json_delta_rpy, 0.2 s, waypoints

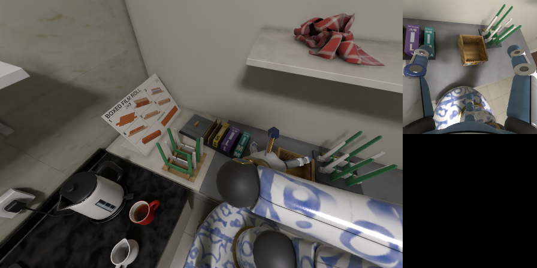R 272 55 1142, 66 -41 -63, -56 -83 -5, 142, tips 0 -82 147, 71 41 147, -71 41 147. Base. Camera 9 181 1526, 57 25 -78, 40 -92 0

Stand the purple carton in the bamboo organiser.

{"arm": {"position": {"x": -0.9, "y": 4.2, "z": -4.4}, "rotation": {"roll": 5.1, "pitch": -1.4, "yaw": -4.6}}, "base": {"forward": 0.0, "left": 0.1, "turn_left": 0.0}}
